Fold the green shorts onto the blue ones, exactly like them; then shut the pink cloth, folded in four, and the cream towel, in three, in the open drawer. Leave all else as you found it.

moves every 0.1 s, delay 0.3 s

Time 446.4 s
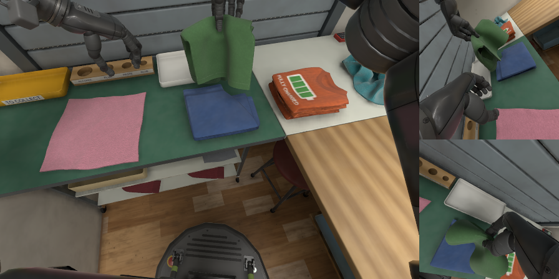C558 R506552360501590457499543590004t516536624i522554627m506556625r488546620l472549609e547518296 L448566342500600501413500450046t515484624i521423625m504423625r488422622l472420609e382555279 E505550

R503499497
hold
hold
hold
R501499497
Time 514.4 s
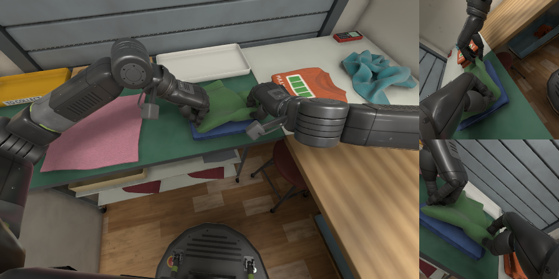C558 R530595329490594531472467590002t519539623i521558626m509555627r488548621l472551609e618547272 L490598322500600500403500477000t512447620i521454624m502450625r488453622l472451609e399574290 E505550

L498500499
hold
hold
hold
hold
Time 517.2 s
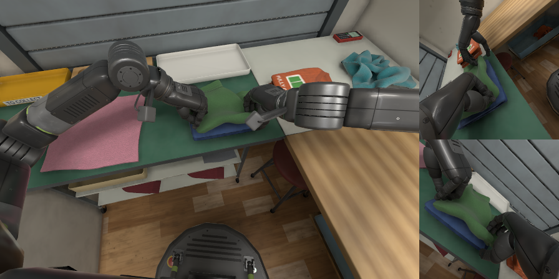C558 R530595325495599514469486594046t515516625i521578625m504577625r487578621l472579609e617541274 L489598321500600500403500477000t513445619i521455624m502450625r488453622l472451609e398574289 E505550

R500499499499500500500
hold
R500499498498500499500
R500499496497500498500
R501499494495500498500
R501499493494500498500
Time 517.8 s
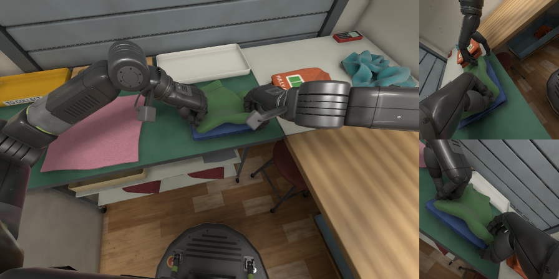C558 R530595324495599512469487594046t515516625i521578625m504577625r487578621l472579609e617540274 L489598321500600500403500477000t513445619i521455624m502450625r488453622l472451609e398574289 E505550

R502499493494500498500
R502499492494500497500
R502499492494500497500
R502498491494500498500
R502498491495500499500i500499500
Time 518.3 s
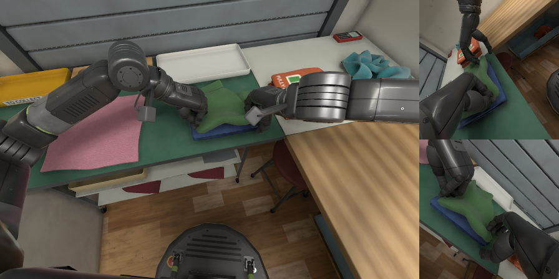C558 R532596321499600502469498595047t515516625i521578625m504577625r487578621l472579609e616538275 L489598321500600500403500477000t513445619i521455624m502450625r488453622l472451609e398574289 E505550

R503498491496500499500
R503499491497500499500
R502499492497500499500
R501498494498500499500
R501498496
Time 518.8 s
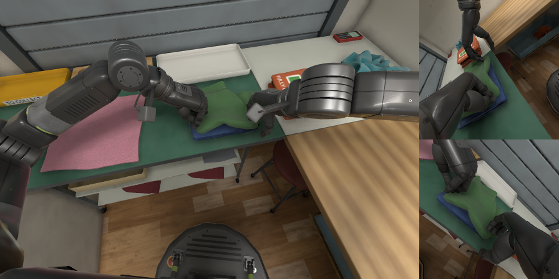C558 R533595317501600495469505595047t515516625i521578625m504577625r487578621l472579609e616536274 L489598321500600500403500477000t513445619i521455624m502450625r488453622l472451609e398574289 E505550

Ri501498500
hold
hold
R500498499 L500496499t508472481i496521488
R500496498i499499500 L500492499t506485490i498510494m503505496r499495500l498494501
R500492498501501500500 L500486499t503513502i500489501m502488500r498484502l498485502
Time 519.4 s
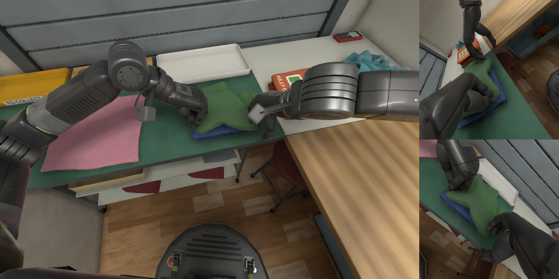C558 R533595316502600494469507595046t515516625i522577625m504577625r487578621l472579609e616536274 L489598321500600500403500477000t513445619i521455624m502450625r488453622l472451609e398574289 E505550

R501489497502501500500 L499481498t502534505i500474502m501479500r499476501l500478501
R501486496503502501500 L497476498i499474502m500482501r500479500l502479499
R502483496504502501500i500501500 L495475498501499501500t502533507m500489501r502488498l502487498
R503482496504502501500 L493477498500497501500i499491500m501493500r501494499l501494499
R503481497503502501500 L491480498500494500500
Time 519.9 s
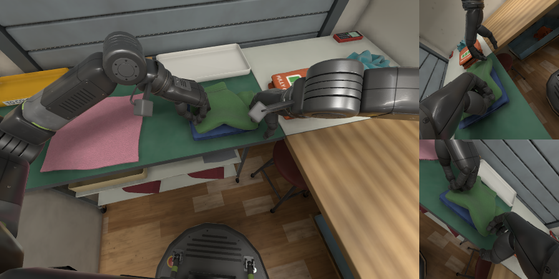C558 R534592315502600496470505595046t515516625i521576625m504577625r487578621l472579609e617534273 L489592321500600500403500477020t514468623i522434626m503433625r486431623l471430611e398571290 E505550

R504482496501503501500 L488482497500492500500
R506482497500503500500 L485483497500492500500
R508482497500503500500 L482484497500492500500
R509483496500503500500 L480486496500493500500
R510482496500503500500 L477489496500492500500
